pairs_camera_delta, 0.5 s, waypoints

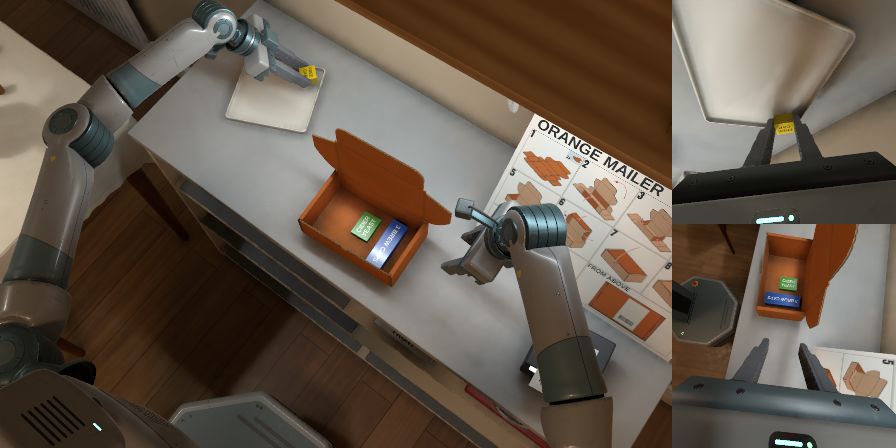R 216 51 1170, -22 16 96, 58 -77 26, 55. L -74 -334 1488, 62 22 75, -16 -90 40, 33. Base. Camera 1263, -9 -39 -92

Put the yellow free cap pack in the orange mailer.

R: position x=+0 y=+0 z=-1 | L: position x=-18 y=+60 z=-72 rotation rx=-1.0 ry=-3.7 rz=-9.6 grip=-9 | base forward=+0 left=+0 turn_left=+0.0
